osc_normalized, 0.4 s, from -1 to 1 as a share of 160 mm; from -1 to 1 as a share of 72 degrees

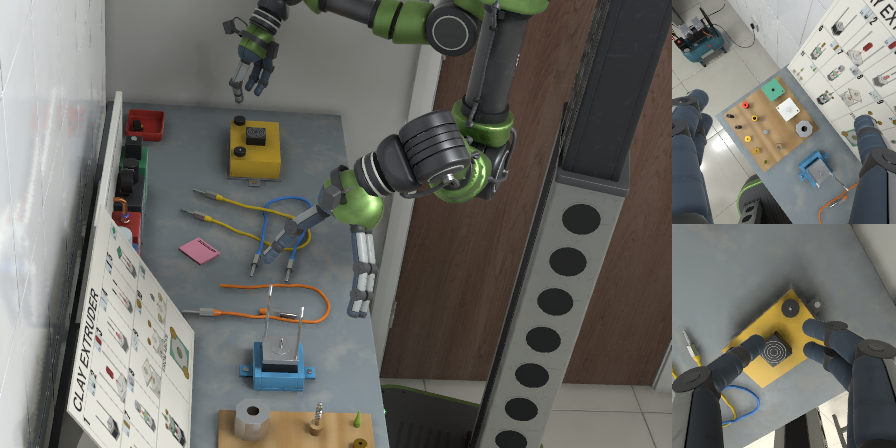R 554 -212 137, 12 -2 -99, -31 -95 -2, 33, tips 0 -25 145, 12 25 147, -12 25 146. L 249 583 364, 23 51 -83, 91 -42 0, 126, tips 0 75 145, 12 -74 147, -12 -74 147. Base. Camera 91 1661 1281, 10 -79 -60, -97 -21 12

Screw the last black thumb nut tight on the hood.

[-0.004, 0.004, 0.014, -0.001, -0.006, 0.008, 0.47, 0.000, 0.000, 0.000, 0.000, 0.000, 0.000, 0.000, 0.000, 0.000, 0.001, 0.001, -0.001, 0.000, 0.000, 0.000, -1.00, 0.000, 0.000, 0.000, 0.000, 0.000, 0.000, 0.000, 0.000, 0.000, 0.000, 0.000, 0.000]
